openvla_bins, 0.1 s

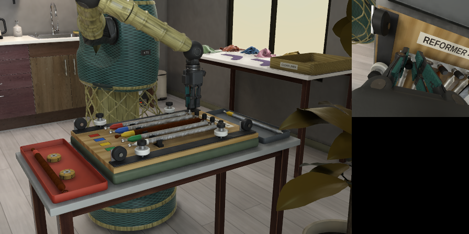R 75 -61 1689, 0 96 29, 54 24 -81, 19. Base. Camera 556, -1 -96 -29

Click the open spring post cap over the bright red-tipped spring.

127 129 128 128 128 128 1 128 128 128
